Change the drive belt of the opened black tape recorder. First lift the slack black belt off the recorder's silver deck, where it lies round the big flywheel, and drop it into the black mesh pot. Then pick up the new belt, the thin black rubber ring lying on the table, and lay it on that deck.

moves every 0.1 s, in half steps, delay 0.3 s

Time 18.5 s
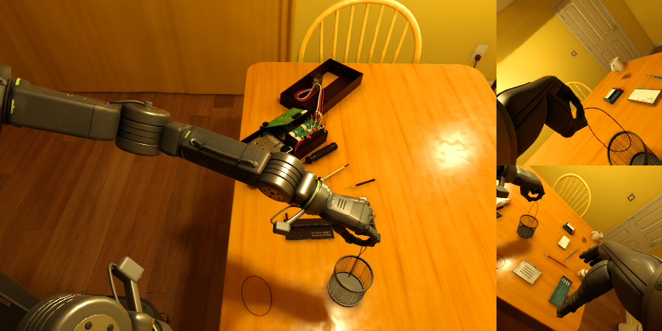C550 R488621271500600500600500494081t513490603i518589604m503590605r489590602l476588586e423561211 L549650326546586480421550534000t514466591i516457592m505463554r492465548l482466544e444622376

hold
hold
hold
hold
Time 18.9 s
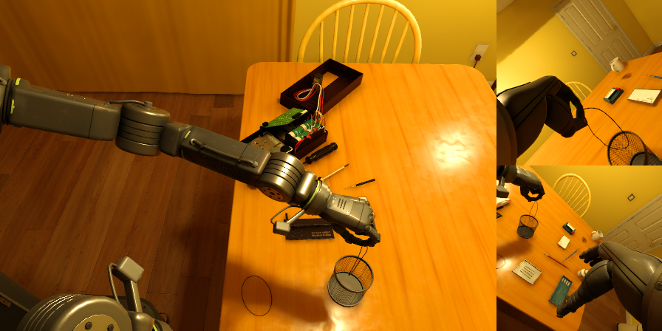C550 R488621271500600500600500494081t513490603i518589604m503590605r489590602l476588586e423561211 L549650326546586480421550534000t514466591i516457592m505463554r492465548l482466544e444622376

hold
hold
hold
hold
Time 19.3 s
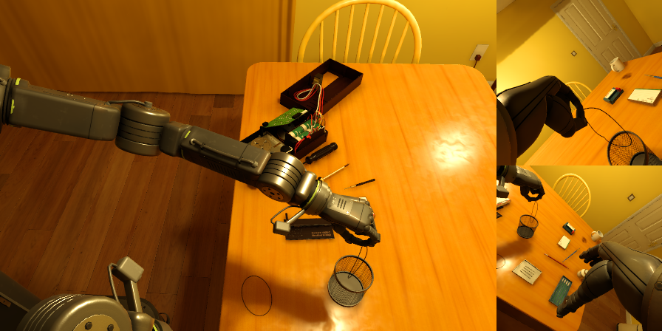C550 R488621271500600500600500494081t513490603i518589604m503590605r489590602l476588586e423561211 L549650326546586480421550534000t514466591i516457592m505463554r492465548l482466544e444622376

hold
hold
hold
hold
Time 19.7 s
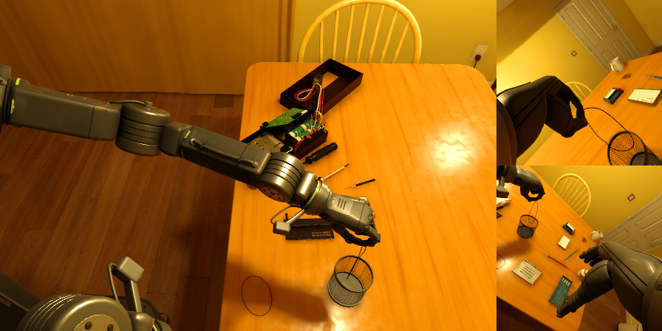C550 R488621271500600500600500494081t513490603i518589604m503590605r489590602l476588586e423561211 L549650326546586480421550534000t514466591i516457592m505463554r492465548l482466544e444622376

hold
hold
hold
hold
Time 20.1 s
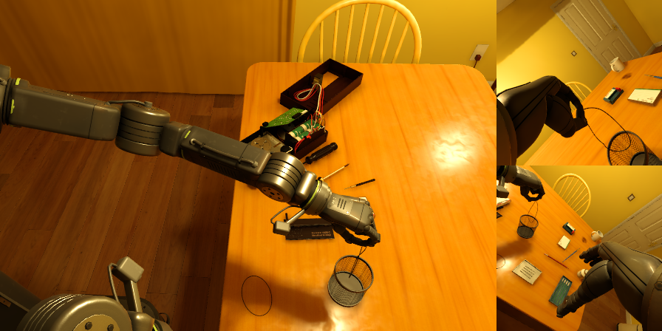C550 R488621271500600500600500494081t513490603i518589604m503590605r489590602l476588586e423561211 L549650326546586480421550534000t514466591i516457592m505463554r492465548l482466544e444622376

hold
hold
hold
hold
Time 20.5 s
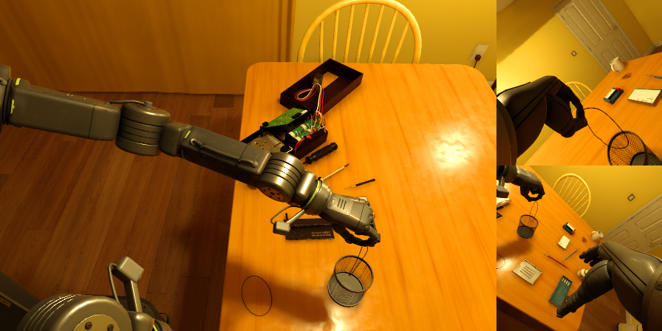C550 R488621271500600500600500494081t513490603i518589604m503590605r489590602l476588586e423561211 L549650326546586480421550534000t514466591i516457592m505463554r492465548l482466544e444622376

hold
hold
hold
hold
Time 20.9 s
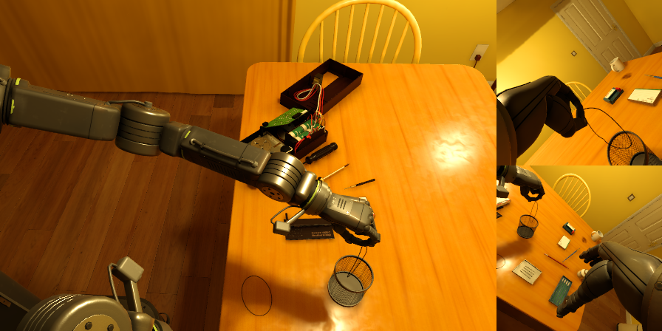C550 R488621271500600500600500494081t513490603i518589604m503590605r489590602l476588586e423561211 L549650326546586480421550534000t514466591i516457592m505463554r492465548l482466544e444622376

L499498502
L502502504
L505512503
L507524504
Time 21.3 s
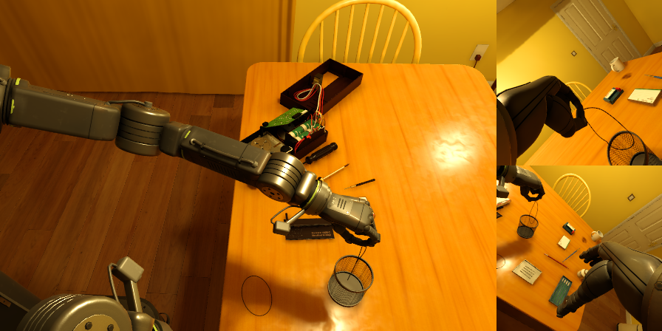C550 R488621271500600500600500494081t513490603i518589604m503590605r489590602l476588586e423561211 L549650326546586480421550534000t514466591i516457592m505463554r492465548l482466544e444622376

L507536504
L507546504
L504554505
L502556504
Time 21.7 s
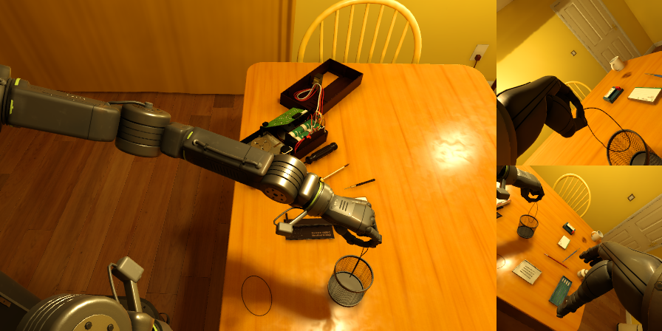C550 R488621271500600500600500494081t513490603i518589604m503590605r489590602l476588586e423561211 L551653327546586480421550534000t514466591i516457592m505463554r492465548l482466544e444621375

L499548502
L496536502
L493524503
L492512502
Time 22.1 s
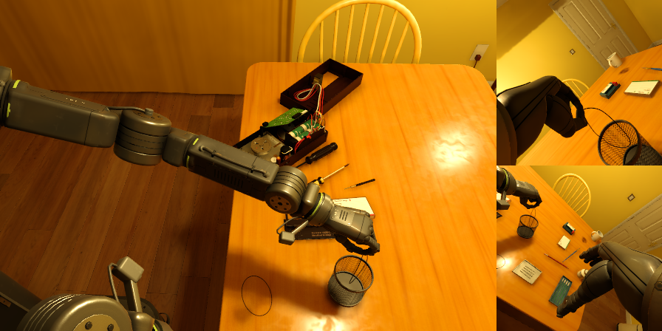C550 R488621271500600500600500494081t513490603i518589604m503590605r489590602l476588586e423561211 L553663327546586480421550534000t514466591i516457592m505463554r492465548l482466544e445621370

L493504500
hold
hold
hold
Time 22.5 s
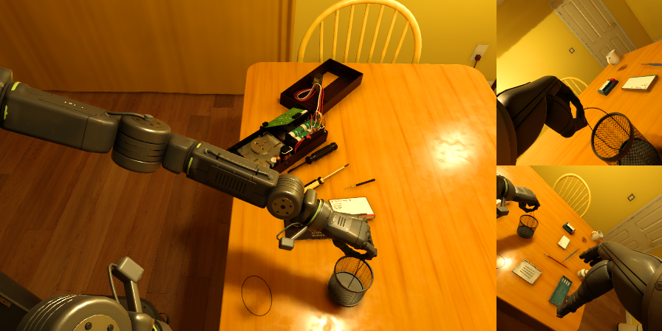C550 R488621271500600500600500494081t513490603i518589604m503590605r489590602l476588586e423561211 L553667327546586480421550534000t514466591i516457592m505463554r492465548l482466544e446620365

hold
hold
L495498501
R497508501e501510503 L495506501e502506501
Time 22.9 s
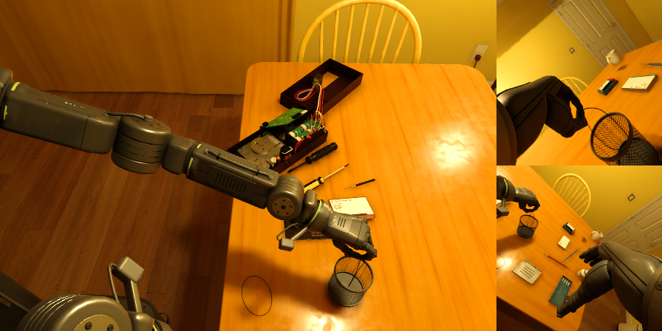C550 R488621271500600500600500494081t513490603i518589604m503590605r489590602l476588586e423561211 L553667327546586480421550534000t514466591i516457592m505463554r492465548l482466544e446620364

R497524501e501526503 L495522501e501522503
R497542501e503544502 L493538500e501542503
R499550502e503552502 L495546501e500550500
R499546502e503550502 L495544501e500548500
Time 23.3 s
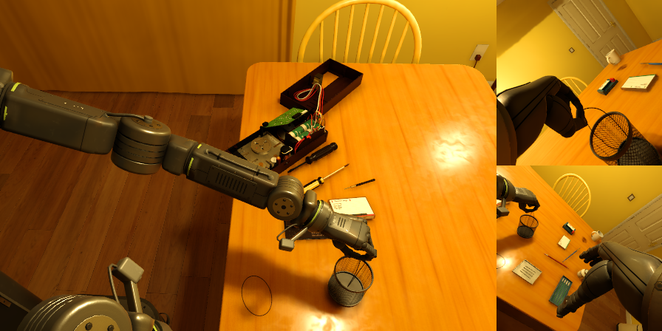C550 R488622271500600500600500494081t513490603i518589604m503590605r489590602l476588586e422561211 L553668327546586480421550534000t514466591i516457592m505463554r492465548l482466544e446620364

R497530501e502536501 L495530501e500534500
Re502518501 Le500516500
hold
L492496502
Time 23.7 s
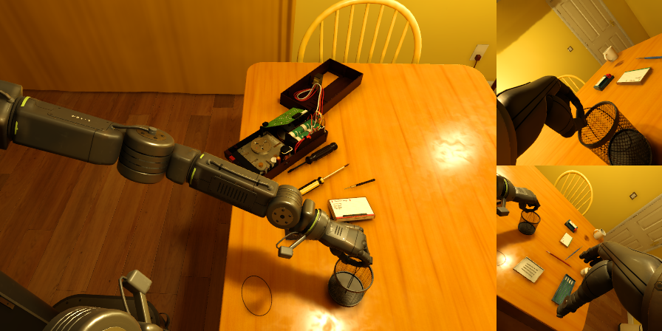C550 R488630271500600500600500494081t513490603i518589604m503590605r489590602l476588586e423569211 L553676327546586480420550534000t514466591i516457592m505463554r492465548l482466544e446628365

hold
hold
hold
hold
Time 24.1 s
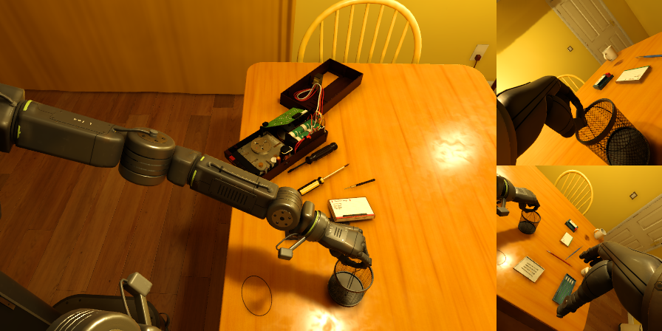C550 R488631271500600500600500494081t513490603i518589604m503590605r489590602l476588586e422571211 L553677327546586480421550534000t514466591i516457592m505463554r492465548l482466544e446630365

Lt501495497i501504497m500500501
Lt501500499i500499499m500501504r500501503l500500502
Lt500506500i499493500l500501503
Lt500508500i498491500m500500506r500501506l500502505
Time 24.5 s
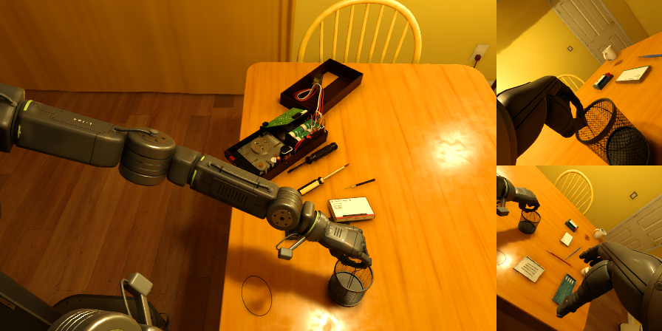C550 R488631271500600500600500494081t513490603i518589604m503590605r489590602l476588586e422571211 L553677327546586480421550534000t514466591i516457592m505463554r492465548l482466544e446630365

Li499492500
Lm500500504r500500504l501500503
Lt500501500i500499500m500500502
hold
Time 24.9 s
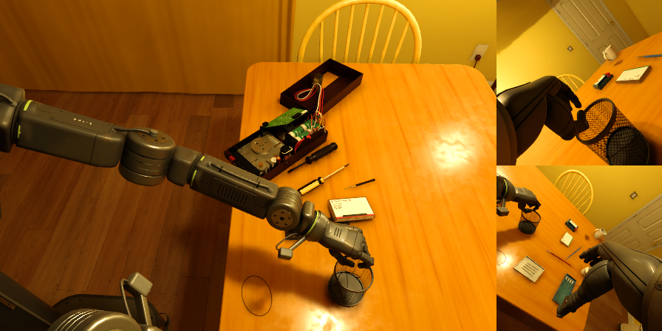C550 R488631271500600500600500494081t513490603i518589604m503590605r489590602l476588586e422571211 L553677328546586480421550534002t514471591i515450592m505463559r492466553l482467548e446630365

hold
Le497506493
hold
L493496500e494512487
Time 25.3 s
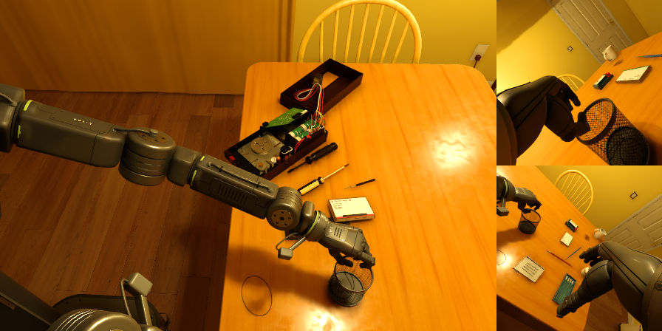C550 R488631271500600500600500494081t513490603i518589604m503590605r489590602l476588586e422571211 L553677327546586480421550534005t514473590i515448591m505463562r492466556l483467550e446630365

L490490501e491516504
L477482500e485528540
L462472501500500500500e476538567
L437472497502496508500e460556574
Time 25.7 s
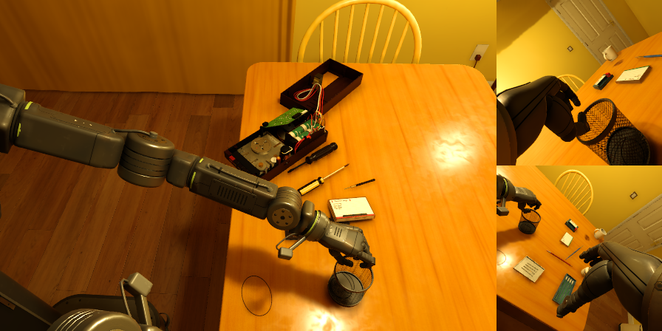C550 R488631271500600500600500494081t513490603i518589604m503590605r489590602l476588586e422571211 L553677327546587480420550534005t514473590i515448591m505463562r492466556l483467550e445632364

L410474498504490516500
L391482500506482525500
L380492503507478527500
L375508502508478530500
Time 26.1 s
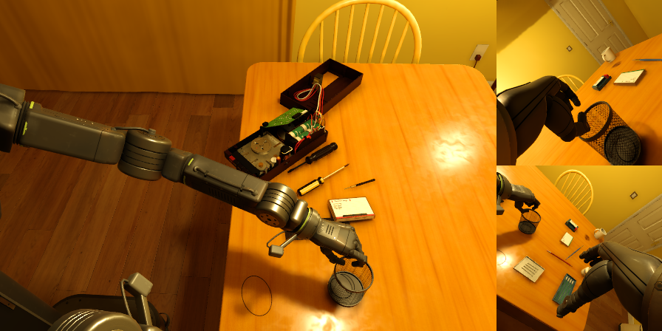C550 R488631271500600500600500494081t513490603i518589604m503590605r489590602l476588586e422571211 L546674327544588481419548534005t514473590i515448591m505463562r492466556l483467550e441637373

L376522501508478533500
L380538498509478536500
L384550499509480536500
L390562497509480536500
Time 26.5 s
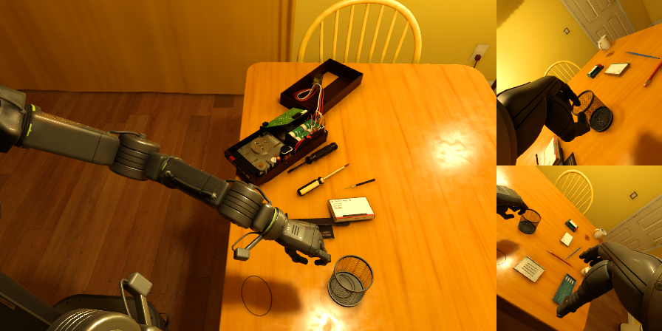C550 R488631271500600500600500494081t513490603i518589604m503590605r489590602l476588586e422571211 L526673327531594489409533525005t514473591i515448591m505463562r492466556l483467550e431649382

L394570497507480535500e464528497
L404580496507482532500
L418586497505488524500
L438584498503494514500
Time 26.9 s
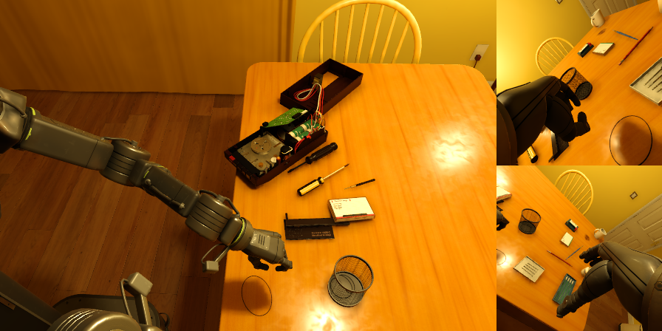C550 R488631271500600500600500494081t513490603i518589604m503590605r489590602l476588586e422571211 L506682328513599497402514513005t514473591i515448591m505463562r492466556l483467550e423656383

L459572499
L477550500
L488528500501500503500
hold
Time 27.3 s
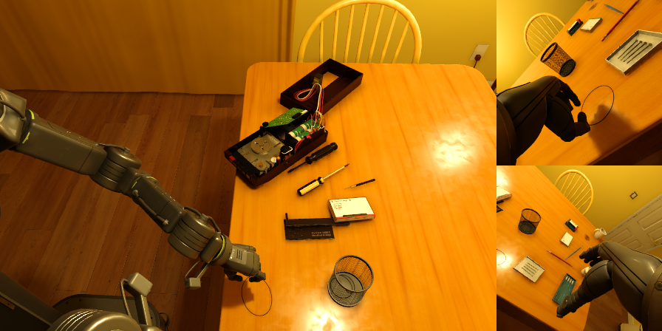C550 R488631271500600500600500494081t513490603i518589604m503590605r489590602l476588586e423571211 L492697327501600500400501506005t514473591i515448591m505463562r492466556l483467550e415661383

hold
hold
hold
hold
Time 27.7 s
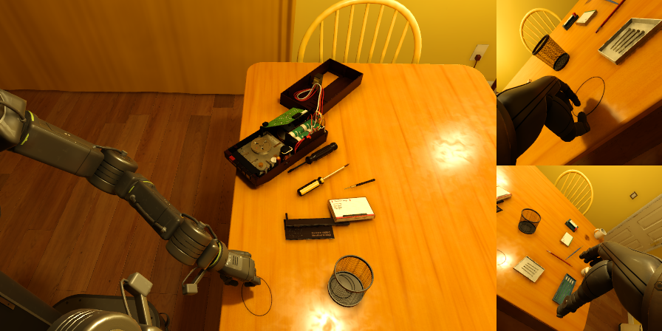C550 R488631271500600500600500494081t513490603i518589604m503590605r489590602l476588586e423571211 L491701327500600500400500506005t514473591i515448591m505463562r492466556l483467550e414662383

hold
L501500503
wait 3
L497500501
L495506497
L495512492
L495520492
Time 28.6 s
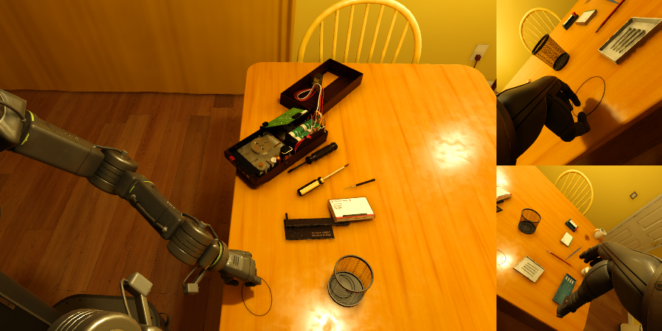C550 R488631271500600500600500494081t513490603i518589604m503590605r489590602l476588586e423571211 L491701328500600500400500506005t514473591i515448591m505463562r492466556l483467550e414662383

L498524496
L498524499
L497518501
L497512501
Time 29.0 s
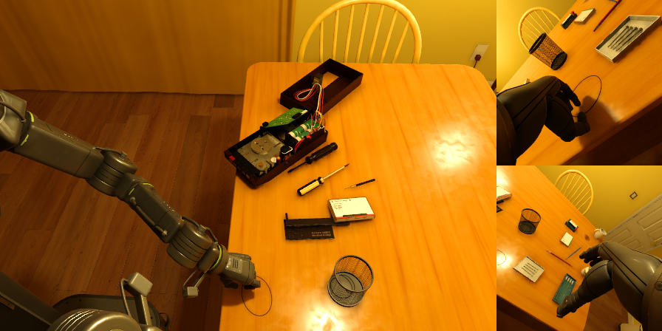C550 R488631271500600500600500494081t513490603i518589604m503590605r489590602l476588586e423571211 L491704327500600500400500506005t514473591i515448591m505463562r492466556l483467550e413663382

L497508501
hold
L499504502
hold
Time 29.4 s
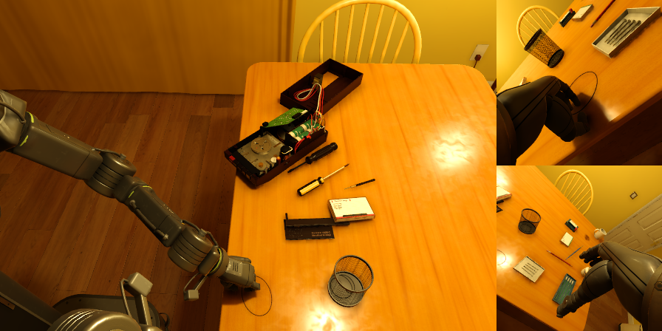C550 R488631271500600500600500494081t513490603i518589604m503590605r489590602l476588586e423571211 L491707327500600500400500506005t514473591i515448591m505463562r492466556l483467550e413663381

hold
R499500502
hold
Li499499501
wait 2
Lt500497500i500502501
L497502501t500496500i500504501
Lt500496500
L497502501t500497500i500504500
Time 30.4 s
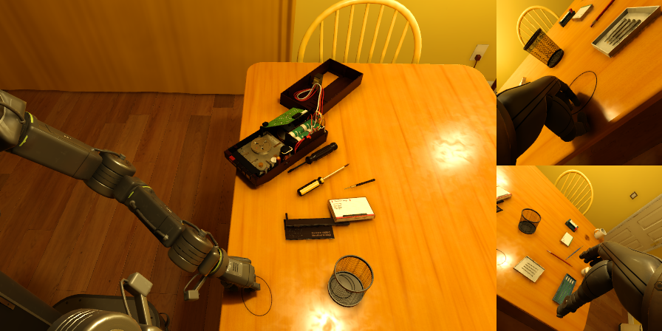C550 R488631271500600500600500494081t513490603i518589604m503590605r489590602l476588586e423571211 L491707327500600500400500506005t514473590i515448591m505463562r492466556l483467550e413663381

Lt500497500i500504500
R497498501 Li500504500
Lt500497501i500504501
Lt500497500i500504500
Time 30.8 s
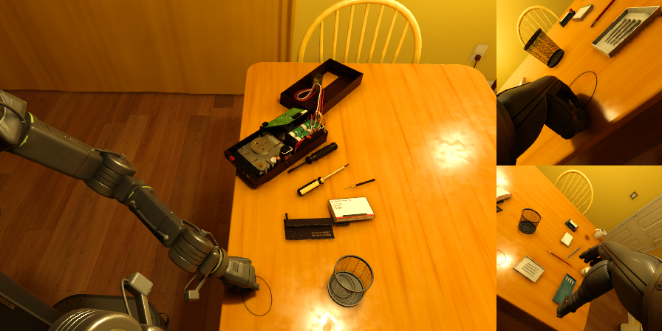C550 R488631271500600500600500494081t513490603i518589604m503590605r489590602l476588586e423571211 L491707326500600500400500506000t514469590i515452591m505463562r492466556l483467550e413663381

Lt500496500
L497502501t500496500i500504500
Lt500496500
Lt501495500i501504499
Lt500498499i500502499
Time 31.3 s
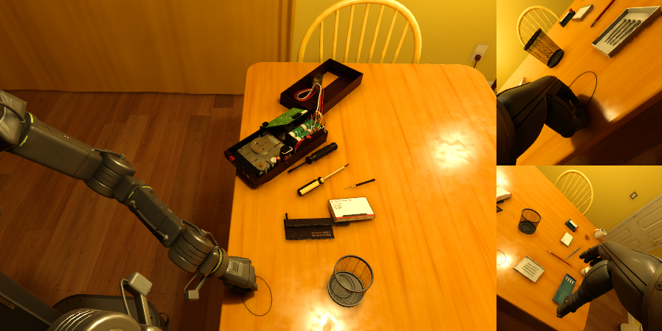C550 R488631271500600500600500494081t513490603i518589604m503590605r489590602l476588586e423571211 L491707326500600500400500506000t514465591i516456591m505463562r492466556l483467550e413663381

Lt501495497i501505497m500500499r500500498l500500499
L499502502t501495496m500500497l500500498
Lr500500497
Lm500500497l500500498
Lm500500497r500500498l500500498
Lr500500498
Lm500500497r500500498l500500498
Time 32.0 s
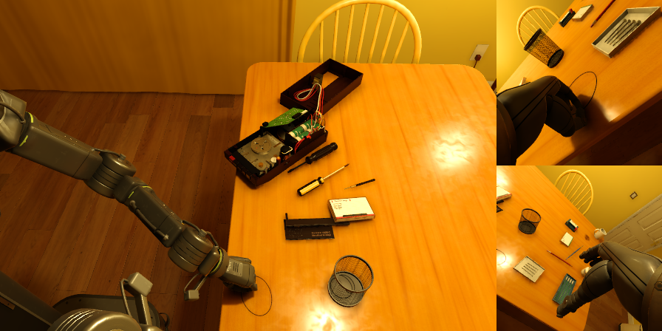C550 R488631271500600500600500494081t513490603i518589604m503590605r489590602l476588586e423571211 L491707326500600500400500506000t514465591i516457592m505463559r492466553l482467548e413663381

Lr499500498
L497494501m500500498r499500498l500499498
L497486501r500499498
L500470500
L504456500i501505497r500499499
L508450498m500499499
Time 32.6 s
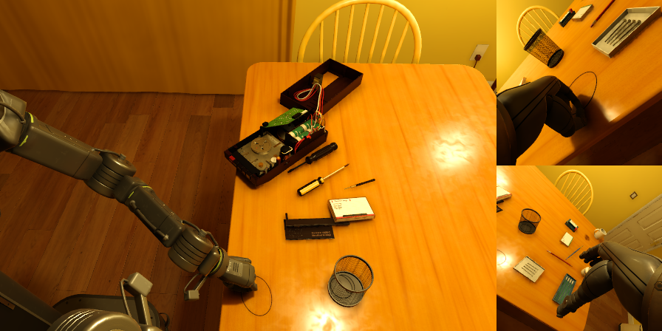C550 R488631271500600500600500494081t513490603i518589604m503590605r489590602l476588586e423571211 L491707326500600500400500506000t514465591i516457592m505463555r491466550l482466545e413663381

L508454498
L507466497
hold
hold
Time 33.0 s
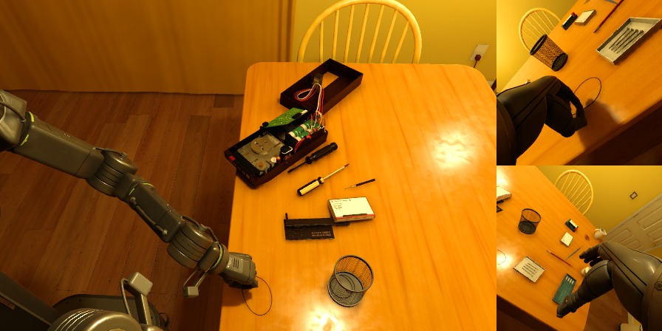C550 R488631271500600500600500494081t513490603i518589604m503590605r489590602l476588586e423571211 L491701326500600500400500506000t514465591i516457592m505463554r492465549l482466544e414662381

hold
L497498501
L500492500
L503482499
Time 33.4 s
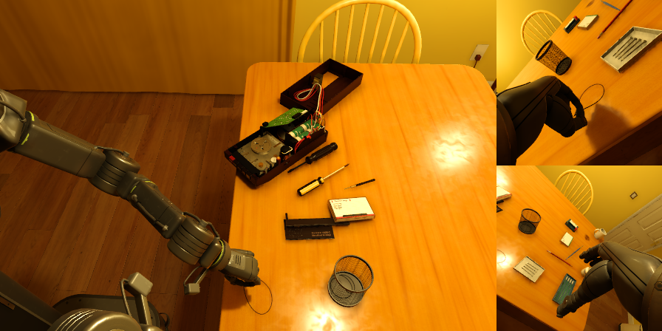C550 R488631271500600500600500494081t513490603i518589604m503590605r489590602l476588586e423571211 L493697326500600500400500506000t514465591i516457592m505462554r492465549l482466544e416661381

L507464500
L512448500
L518424506e545462518
L522408513498498499500e579414559
L525402536500494500500e593378590
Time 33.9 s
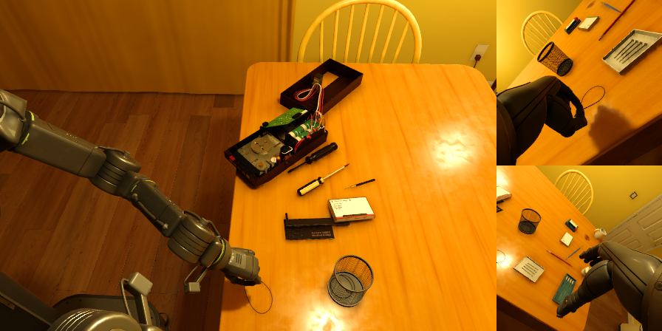C550 R488631271500600500600500494081t513490603i518589604m503590605r489590602l476588586e423571211 L493694326500600500400500506000t514465591i516457592m505462554r492465549l482466544e417661381

L525406559500490500500e579366598
L521420585499484502500e547384593
L517432604499480502500e518404587
L514450620499474502500e497414587
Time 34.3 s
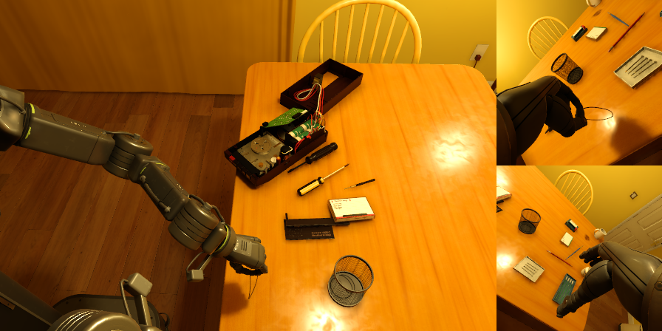C550 R488631271500600500600500494081t513490603i518589604m503590605r489590602l476588586e423571211 L497680327501600500400501506000t514465591i516457592m505462554r492465549l482466544e427650388

L511462630500472500500e485416584
L510474636500468500500e477416582
L507480640502468501500e472420574
L506482641501466503500e468438562
